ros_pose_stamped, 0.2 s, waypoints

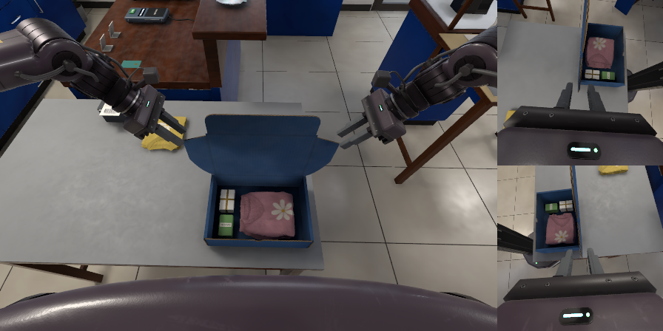R 492 -238 267, 1 58 -82, 100 -3 0, 27. L 502 172 268, -2 -58 -82, -100 3 0, 29. Base. Head 0 57. Camera 126 -1 717, 54 0 -84, 0 -100 0
right_pose: {position: {x: 0.4916, y: -0.2375, z: 0.2671}, orientation: {x: -0.685, y: -0.663, z: -0.217, w: 0.213}}
right_gripper: {position: 0.0275}
left_pose: {position: {x: 0.5015, y: 0.1716, z: 0.2676}, orientation: {x: 0.665, y: -0.683, z: 0.210, w: 0.217}}
left_gripper: {position: 0.0287}
base: {forward: 0.0000, left: 0.0000, turn_left: 0.000}
head: {pan: -0.001, tilt: 1.000}

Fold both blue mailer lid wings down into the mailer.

right_pose: {position: {x: 0.4919, y: -0.2277, z: 0.2532}, orientation: {x: -0.684, y: -0.663, z: -0.219, w: 0.211}}
right_gripper: {position: 0.0245}
left_pose: {position: {x: 0.5019, y: 0.1614, z: 0.2529}, orientation: {x: 0.665, y: -0.683, z: 0.211, w: 0.217}}
left_gripper: {position: 0.0257}
base: {forward: 0.0000, left: 0.0001, turn_left: 0.000}
